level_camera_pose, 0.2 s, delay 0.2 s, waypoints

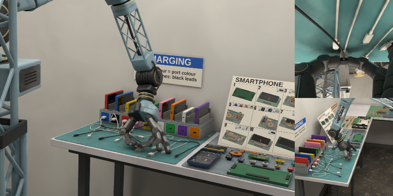R -10 478 1452, -11 87 -48, 92 -10 -38, 10, tips 0 -18 157, 30 108 170, 0 15 160, -30 95 176. Camera 495, 1 20 98, 100 -5 0
R497620613489587452592490462010t500500500i500500500m500500500r500500500

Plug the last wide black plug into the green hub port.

R498619613489587452592491462000t500503499i500492505m500494497r500499500
